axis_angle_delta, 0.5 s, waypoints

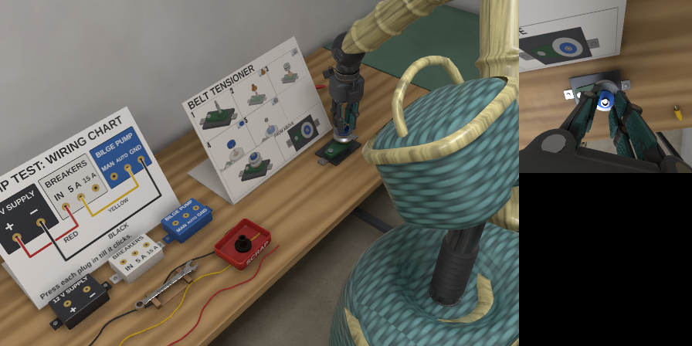R 666 -448 943, 0 0 -100, -32 -95 0, 24. Base. Camera -140 439 1874, 59 -43 -69, -63 -78 -6

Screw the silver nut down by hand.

position: 0.0 0.0 0.0; rotation: 0.01 0.00 1.00 66.7
base: 0.0 0.0 0.0
